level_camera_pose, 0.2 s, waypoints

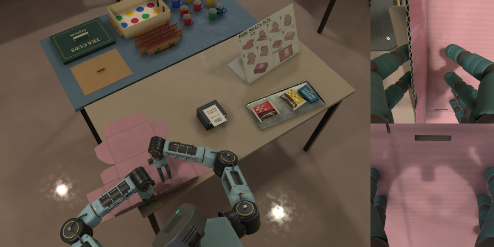R -152 1449 643, -1 100 0, 45 0 -89, 112, tips 19 -66 132, 19 66 131, -19 65 132, -19 -66 131. L -205 1394 482, -2 100 3, -46 -3 89, 31, tips 19 22 131, 19 -26 131, -19 -27 131, -19 23 131. Base. Camera 2224, -2 85 52, 100 2 0
R462862411499600500545500411112t500500500i500500500m500500500r500500500 L449849371498600503454497589031t500500500i500500500m500500500r500500500 B500500500

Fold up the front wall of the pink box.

R462864410500600500546500411112t499503501i500501500m500503498r500504501 L448854370503600493454508588026t500496500i500500501m500502500r500495500
